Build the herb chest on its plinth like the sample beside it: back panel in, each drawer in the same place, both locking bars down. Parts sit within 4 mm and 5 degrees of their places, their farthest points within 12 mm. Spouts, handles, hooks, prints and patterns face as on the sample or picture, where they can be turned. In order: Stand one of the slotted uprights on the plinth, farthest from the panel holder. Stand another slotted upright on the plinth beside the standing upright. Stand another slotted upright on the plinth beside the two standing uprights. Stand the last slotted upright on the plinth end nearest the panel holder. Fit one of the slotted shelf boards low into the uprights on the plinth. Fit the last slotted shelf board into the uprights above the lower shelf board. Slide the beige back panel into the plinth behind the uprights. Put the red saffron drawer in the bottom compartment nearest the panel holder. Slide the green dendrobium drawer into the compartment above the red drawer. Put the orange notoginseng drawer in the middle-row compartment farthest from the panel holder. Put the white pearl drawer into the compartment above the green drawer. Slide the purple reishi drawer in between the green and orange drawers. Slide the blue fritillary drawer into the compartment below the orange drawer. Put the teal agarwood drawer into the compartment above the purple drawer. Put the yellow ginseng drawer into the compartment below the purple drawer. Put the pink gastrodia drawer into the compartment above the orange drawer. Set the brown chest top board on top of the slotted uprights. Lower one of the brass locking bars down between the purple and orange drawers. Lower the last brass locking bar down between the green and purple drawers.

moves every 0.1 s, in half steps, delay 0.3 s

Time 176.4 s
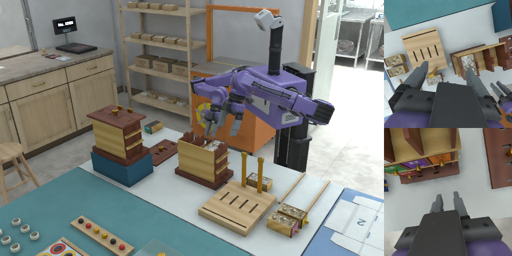C527 R520719672474590466421501561028e509683767 L536673594471595486456500590094e629648579

R493502517
hold
hold
hold
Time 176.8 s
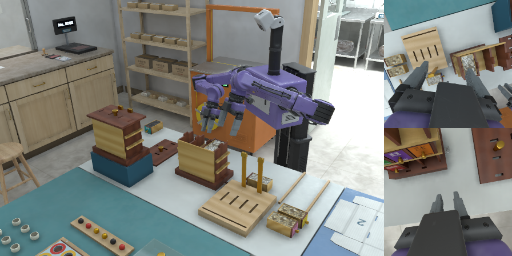C527 R517720683474591466421500561028e511683781 L536673594471595485455500590094e629648579

B500500501
B500500509
B500500525
L504500498 B499500544
R503500496 B499500559
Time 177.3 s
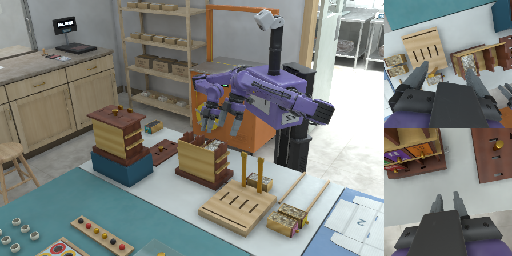C527 R516720683474591466421500561028e512683782 L536673594471595485455500590094e629648579

B499500568
R503500496500498500500 L504500498 B499500572
B498500569
B498500560
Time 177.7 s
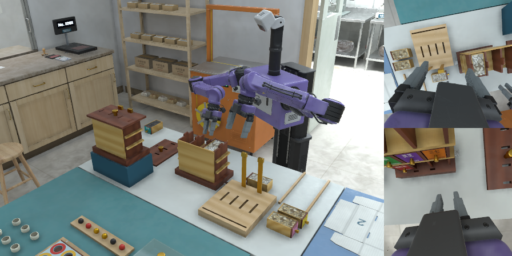C527 R520720672478591464415500553028e505683771 L549673586473595482447500585094e643648581

B499500547
R499498503 B500500530
L496500502
R496500505500502500500 L494500501
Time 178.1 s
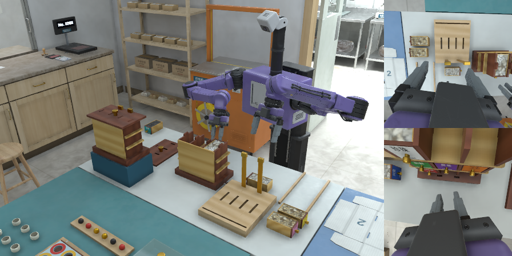C527 R530720654486591460406500535028e497683748 L575674575476595478431500573094e668648588

L495498503
hold
hold
hold
